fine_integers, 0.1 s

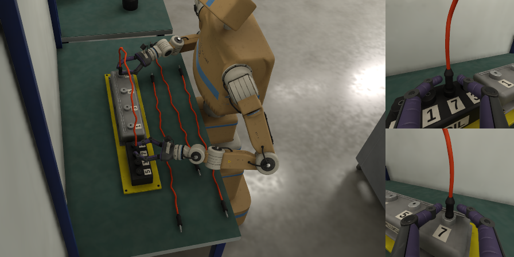R 426 -168 99, 91 40 -12, 40 -92 0, 28, tips 0 -23 146, 0 22 147. L 420 296 101, 93 -35 -12, -35 -94 0, 28, tips 0 22 146, 0 -22 146. Base. Camera 573 1351 1501, -21 -61 -76, -97 22 9
42646,-16835,9942,-21256,-4425,-18797,2827,0,-2310,14571,0,2178,14662,42044,29593,10064,21535,-3876,19093,2826,0,2243,14568,0,-2243,14649,0,0,0

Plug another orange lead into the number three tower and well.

42626,-16829,9840,-21286,-4432,-18766,3220,0,-2540,14561,0,2411,14656,42022,29610,9933,21571,-3876,19057,3204,0,2504,14564,0,-2490,14645,23,22,1
